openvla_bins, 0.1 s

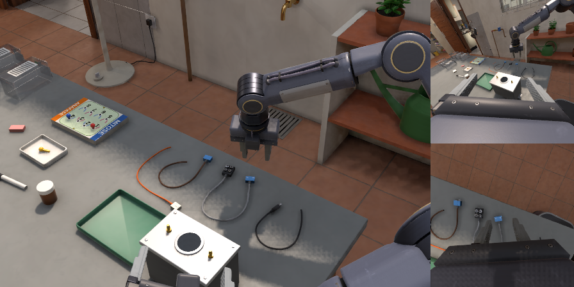R 103 26 1222, 10 59 80, 97 10 -20, 46. L -43 173 681, 2 -38 92, 96 27 9, 110. Camera 903, -5 -77 -64

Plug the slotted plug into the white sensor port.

125 137 134 129 128 128 106 128 128 128 128 128 128 255
